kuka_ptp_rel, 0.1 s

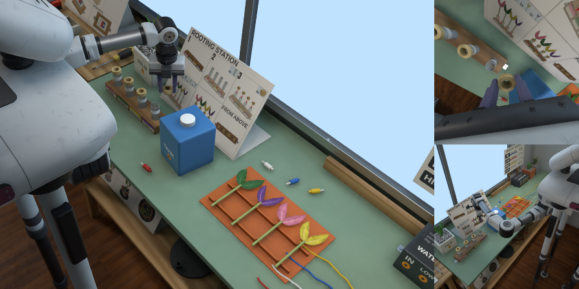R joints -81 91 85 102 88 95 109, 676 254 187, 0 0 -100, 76 -65 0, 34. Torso joints 667. Base. Camera -22 -692 1156, 49 48 -72, 75 -66 6

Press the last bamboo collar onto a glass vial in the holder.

PTP_REL {A1 -1.44, A2 -0.89, A3 1.13, A4 -0.51, A5 1.12, A6 -0.95, A7 2.00}
GRIP(0.5)
